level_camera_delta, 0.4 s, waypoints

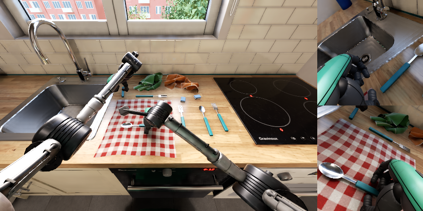R -55 442 329, -22 98 -3, 0 3 100, 15, tips 17 26 107, 17 68 108, 6 43 73, -10 40 64, -21 39 58. L -209 389 526, -1 98 17, 99 4 -13, 14, tips 17 -26 106, 18 -67 107, 6 -43 74, -9 -41 66, -22 -39 60. Base. Head 0 39. Camera 590, 0 69 73, 100 0 0

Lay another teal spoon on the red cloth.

R500496499500500500499t500500499i500500500m500500502r500500502l500500501 L500500500500500500501t500500500i500500500m500500500r500500500l500500500 E501500
